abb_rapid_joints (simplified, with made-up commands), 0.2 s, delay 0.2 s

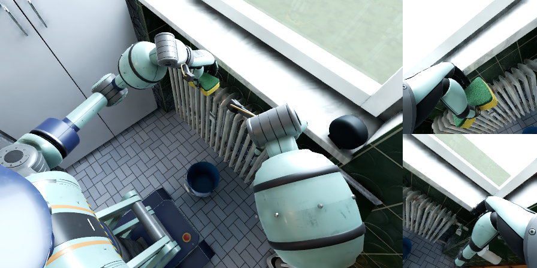R joints 127 36 -99 98 -92 81 -118, 570 -132 1069, 0 0 -100, 100 0 0, 96, tips 15 -12 123, 21 106 124, 4 106 125, -13 107 122. L joints 72 29 -38 102 41 -105 40, 621 179 987, 10 1 -99, -99 0 -10, 41, tips 16 -15 124, 21 -72 125, 4 -71 125, -13 -68 122. Torso joints 243. Camera 269 -204 1554, 31 36 -88, 75 -66 0
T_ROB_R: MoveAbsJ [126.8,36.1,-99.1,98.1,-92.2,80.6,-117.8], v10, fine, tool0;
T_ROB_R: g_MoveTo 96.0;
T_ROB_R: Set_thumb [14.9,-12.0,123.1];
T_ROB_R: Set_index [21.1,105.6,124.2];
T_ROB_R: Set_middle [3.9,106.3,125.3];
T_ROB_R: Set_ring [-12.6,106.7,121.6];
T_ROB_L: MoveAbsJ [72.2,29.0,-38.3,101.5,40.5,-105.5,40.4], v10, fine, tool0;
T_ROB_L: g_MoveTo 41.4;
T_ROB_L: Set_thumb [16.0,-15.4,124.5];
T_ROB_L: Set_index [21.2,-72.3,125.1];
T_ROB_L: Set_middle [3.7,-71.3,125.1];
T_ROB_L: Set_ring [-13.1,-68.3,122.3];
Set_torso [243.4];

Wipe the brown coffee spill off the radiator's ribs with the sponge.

T_ROB_R: MoveAbsJ [126.6,36.0,-98.8,97.8,-92.2,80.8,-118.0], v150, fine, tool0;
T_ROB_L: MoveAbsJ [72.3,28.8,-38.3,101.4,40.5,-105.6,40.4], v150, fine, tool0;
T_ROB_L: g_MoveTo 26.9;
T_ROB_L: Set_thumb [14.9,-22.2,123.6];
T_ROB_L: Set_index [21.2,-68.8,124.3];
T_ROB_L: Set_middle [3.9,-70.4,125.0];
T_ROB_L: Set_ring [-12.9,-65.6,121.8];
Set_torso [203.5];
